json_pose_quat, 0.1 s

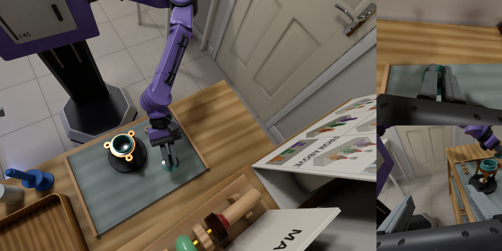R 352 -170 263, 1 92 -40, 100 1 5, 94. L 697 184 133, 77 -13 -62, -17 -99 0, 14. Camera 822 87 781, -29 29 -91, 49 86 12
{"right": {"position": [0.352, -0.170, 0.263], "rotation": [0.373, -0.579, -0.604, -0.401], "gripper": 0.094}, "left": {"position": [0.697, 0.184, 0.133], "rotation": [0.037, 0.897, -0.077, 0.434], "gripper": 0.014}}

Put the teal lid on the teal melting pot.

{"right": {"rotation": [0.372, -0.579, -0.604, -0.401]}, "left": {"position": [0.656, 0.145, 0.179], "rotation": [0.043, 0.896, -0.089, 0.434], "gripper": 0.000}}
